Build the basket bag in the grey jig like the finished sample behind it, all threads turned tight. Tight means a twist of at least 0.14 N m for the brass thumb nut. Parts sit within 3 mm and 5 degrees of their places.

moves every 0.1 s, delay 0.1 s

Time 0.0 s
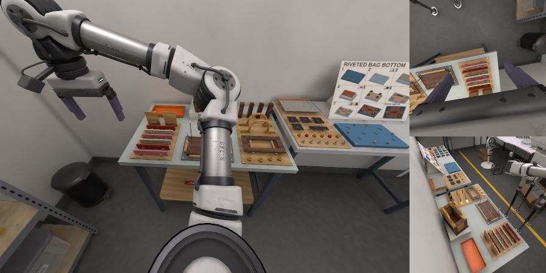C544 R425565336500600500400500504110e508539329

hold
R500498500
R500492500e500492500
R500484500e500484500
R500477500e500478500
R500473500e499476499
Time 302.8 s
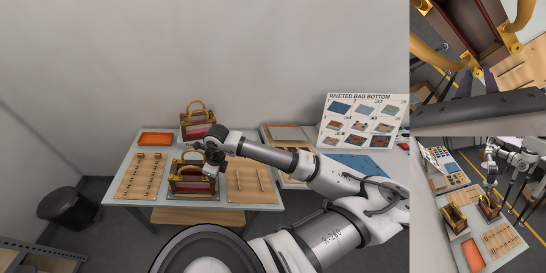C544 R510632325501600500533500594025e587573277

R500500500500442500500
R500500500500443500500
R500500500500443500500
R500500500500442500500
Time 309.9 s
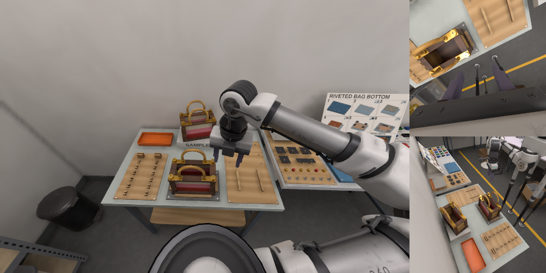C544 R520597320500600500596500472060e588555263

hold
hold
hold
hold
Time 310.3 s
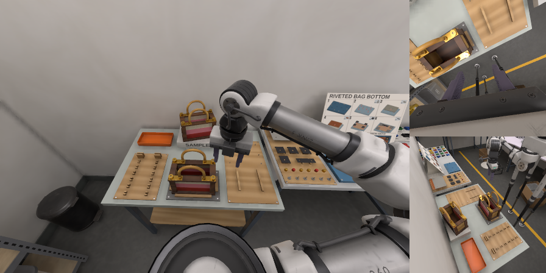C544 R520597320500600500596500472060e588555263

done
